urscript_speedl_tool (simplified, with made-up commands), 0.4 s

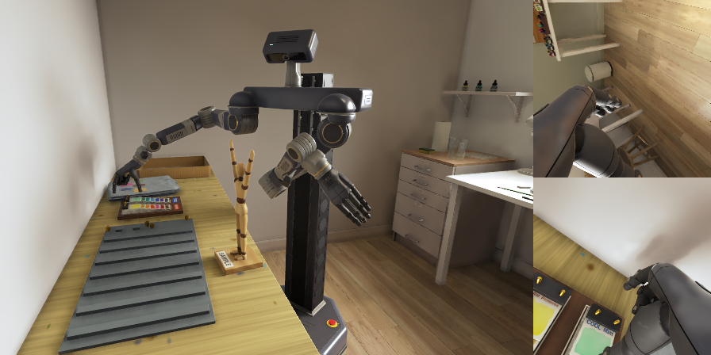R -612 448 1355, -2 100 -5, -96 -3 -29, 64, tips 15 -8 124, 15 98 125, 6 44 74, -10 40 66, -21 39 60. L 255 348 899, 67 65 36, -21 -29 93, 96, tips 15 12 123, 21 -106 124, 4 -106 125, -13 -107 122, -28 -104 102. Base. Camera 533, 0 27 96, 100 -1 0

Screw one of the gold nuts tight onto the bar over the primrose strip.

right: speedl(in_tool([0.146, -0.097, 0.003, 0.03, 0.00, -0.09]), a=5)
right: rq_move(162)
right: set_thumb([0.002, 0.038, -0.032])
right: set_index([0.003, -0.036, -0.041])
right: set_middle([0.000, 0.000, 0.000])
right: set_ring([0.000, 0.000, 0.000])
right: set_little([0.000, 0.000, 0.000])
left: speedl(in_tool([0.000, 0.000, 0.000, 0.00, 0.00, 0.00]), a=5)
left: rq_move(0)
left: set_thumb([0.000, 0.000, 0.000])
left: set_index([0.000, 0.000, 0.000])
left: set_middle([0.000, 0.000, 0.000])
left: set_ring([0.000, 0.000, 0.000])
left: set_little([0.000, 0.000, 0.000])
set_base([0.000, 0.000, 0.000])
